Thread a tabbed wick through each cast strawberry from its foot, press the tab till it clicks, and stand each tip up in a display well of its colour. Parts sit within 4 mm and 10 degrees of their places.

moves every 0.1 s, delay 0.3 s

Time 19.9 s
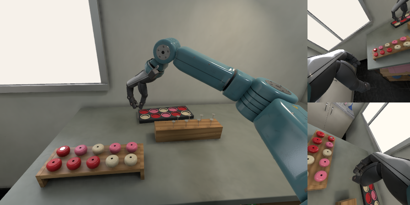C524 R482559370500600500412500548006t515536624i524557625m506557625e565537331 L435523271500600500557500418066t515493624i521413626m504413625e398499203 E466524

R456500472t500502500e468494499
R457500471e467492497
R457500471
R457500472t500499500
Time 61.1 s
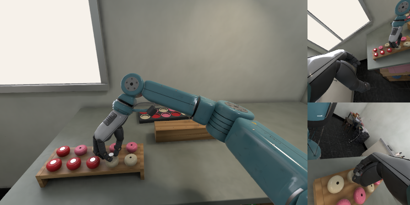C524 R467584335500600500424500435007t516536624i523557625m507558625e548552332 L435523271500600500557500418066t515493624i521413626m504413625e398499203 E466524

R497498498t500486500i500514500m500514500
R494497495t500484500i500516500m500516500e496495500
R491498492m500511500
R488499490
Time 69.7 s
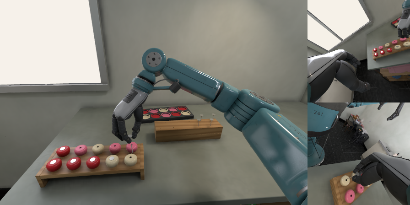C524 R482568336500600500424501435006t515536624i524557625m507557625e560545332 L435523271500600500557500418066t515493624i521413626m504413625e398499203 E466524

hold
R497500501
R494500502
R495501502
R498503501
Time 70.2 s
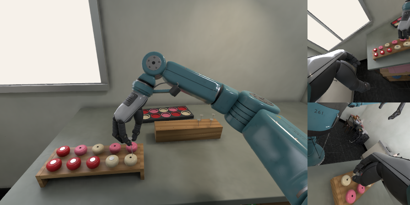C524 R482570336500600500424500435006t515536624i524557625m507557625e560545332 L435523271500600500557500418066t515493624i521413626m504413625e398499203 E466524

R500506500
R501509500
R501513500
R501517500
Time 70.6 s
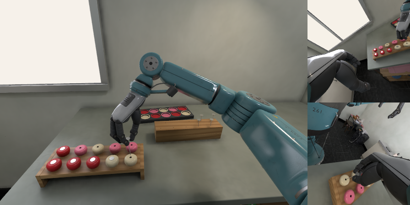C524 R480571336500600500424500435006t515536624i524557625m507557625e558546332 L435523271500600500557500418066t515493624i521413626m504413625e398499203 E466524

R502519499
R502520499
R502518500
R501515500
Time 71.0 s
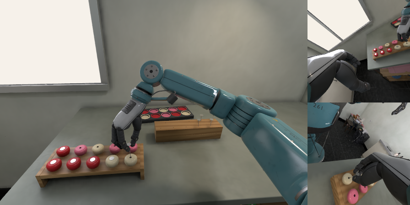C524 R481577336500600500424500435006t515536624i524557625m507557625e560548332 L435523271500600500557500418066t515493624i521413626m504413625e398499203 E466524

R501508500
R500503500
hold
hold
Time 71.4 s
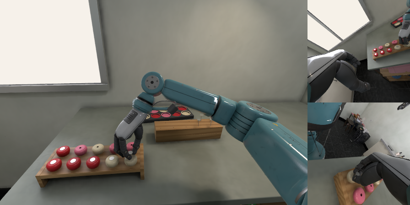C524 R481584336500600500424500435006t515536624i524557625m507557625e562552332 L435523271500600500557500418066t515493624i521413626m504413625e398499203 E466524

hold
R500499500t500496500i500504500m500504500
R500498500t500491500i500510500m500509500
R498497498t500486500i500514500m500514500
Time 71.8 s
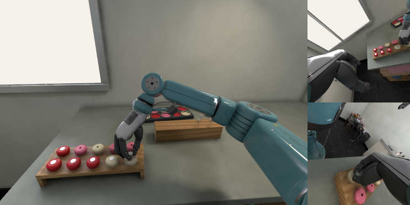C524 R481584336500600500424500435006t515536624i524557625m507557625e562553332 L435523271500600500557500418066t515493624i521413626m504413625e398499203 E466524

R495497495t500484500i500516500m500516500
R490498492
R487500490e492496501
R488501490
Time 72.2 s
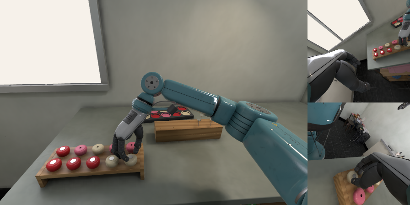C524 R481583336500600500424500435027t515526624i524568625m507568625e562552332 L435523271500600500557500418066t515493624i521413626m504413625e398499203 E466524

R491502492
R495505496
R498509499
R500516500
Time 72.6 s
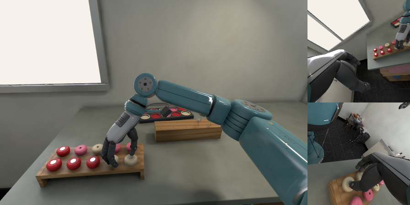C524 R476583332500600500424500435044t515517624i524577625m507577625e559551332 L435523271500600500557500418066t515493624i521413626m504413625e398499203 E466524

R501523500
R501523500
R501523501
hold
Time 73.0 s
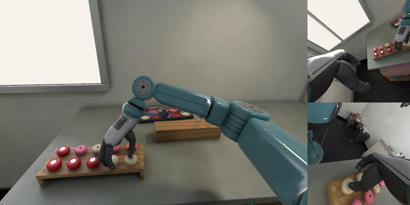C524 R475585331500600501424501435046t515516624i524577625m507577625e557552333 L435523271500600500557500418066t515493624i521413626m504413625e398499204 E466524

Rt501503502
R502520502
R502509502
R502496502
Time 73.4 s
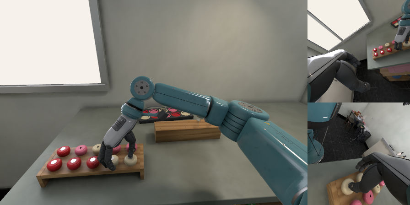C524 R475585331501600503424503435046t515515623i524577625m507577625e557552333 L435523271500600500557500418066t515493624i521413626m504413625e398499204 E466524

R503478502497501503500t501502501
R506461504498503503500
R516458512499507501500t500499499e513480498
R527465522499511501500e522482497
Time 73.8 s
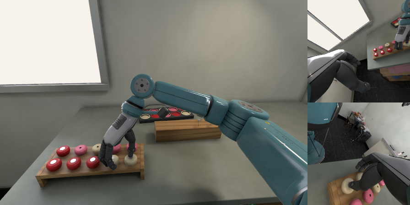C524 R475583331502600501424502435044t515518625i524577625m507577625e557551332 L435523271500600500557500418066t515493624i521413626m504413625e398499203 E466524

R537479529499514501500e531491495
R542491532500516500500e535497493
R542498533500518499500e535500491
R540499532500519500500e532500490
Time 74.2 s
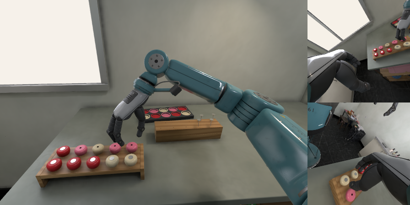C524 R486566340499600500415499447044t515517624i524577625m507577625e566544331 L435523271500600500557500418066t515493624i521413626m504413625e398499203 E466524

R538499530500519500500
R536500528500519500500
R534501527500519500500
R533500527500519499500
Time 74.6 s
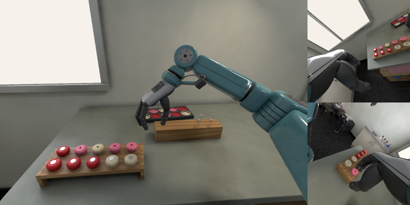C524 R501565352499600500405499470045t515517624i524577625m507577625e577544329 L435523271500600500557500418066t515493624i521413626m504413625e398499203 E466524

R533499526500519499500
R534499527501519500500
R537500529501519500500
R539500531500519500500
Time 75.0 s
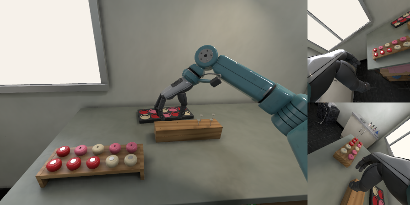C524 R518565366500600499400500501045t515517624i524577625m507577625e589545324 L435523271500600500557500418066t515493624i521413626m504413625e398499203 E466524

R541499532500518500500
R543500533500517499500e505494497
R542502533500515499500
R539505531501513500500
